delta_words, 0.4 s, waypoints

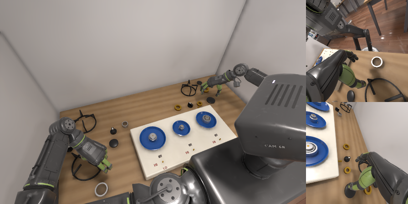R 384 674 690, 0 100 -1, -96 0 26, 76, tips 15 1 124, 24 92 126, 6 92 126, -10 40 66, -21 39 60. L -210 667 235, 1 100 0, -91 1 41, 76, tips 15 -1 125, 23 -92 125, 6 -92 125, -10 -40 66, -22 -39 59. Base. Camera 799, 3 74 67, 100 -3 0

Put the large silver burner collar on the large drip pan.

R right 30 down 28 away 112 cw 26 open 1t500500500i500500500m500500500r500500500l500500499 L right 8 down 40 near 65 cw 25t500499500i500501500m500500500r500500500l500500500 B500500500
